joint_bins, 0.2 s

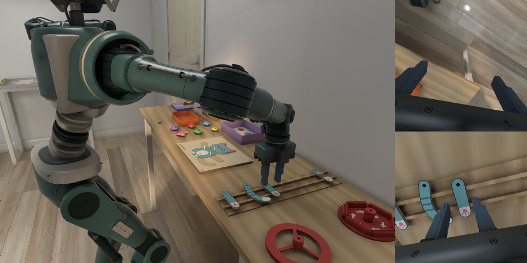R joints 83 83 -104 99 -94 69 -56, 379 -473 47, 0 1 -100, 95 -30 0, 38. L joints 34 108 -26 115 108 -92 16, 309 460 267, 0 0 -100, 0 100 0, 110. Torso joints 385. Base. Camera -223 -841 469, 60 71 -37, 77 -64 1

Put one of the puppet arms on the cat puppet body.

125 126 127 125 128 124 128 88 128 128 128 128 128 128 128 255 128 128 128 128
